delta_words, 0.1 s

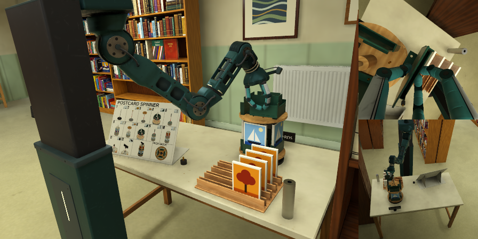R 309 316 1008, 21 96 -18, -61 -2 -79, 16, tips 0 -24 153, 11 6 150, -10 6 150. Base. Camera 1333, -3 32 95, 100 8 0

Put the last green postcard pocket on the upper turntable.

R left 12 up 3 away 47 tipaway 1 close 15t500520491i491490493m509490493 B500500500
